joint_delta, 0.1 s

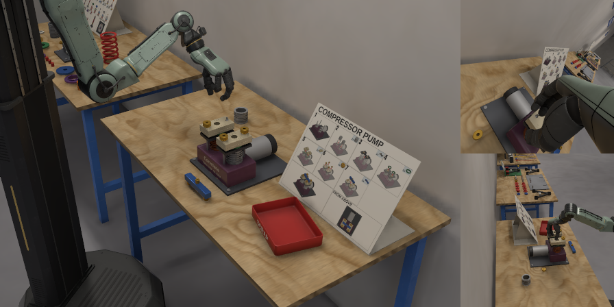R joints -55 7 112 -35 -101 59, 437 320 244, 0 1 -100, 96 -27 0, 38, tips 20 28 149, 31 84 150, 8 85 150, -14 49 79. Torso joints 829. Base. Camera 1029 -1315 1103, -27 80 -54, 95 31 -1

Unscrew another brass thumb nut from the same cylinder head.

R526480531475450539499t500500500m500500500r500500500 B500500500
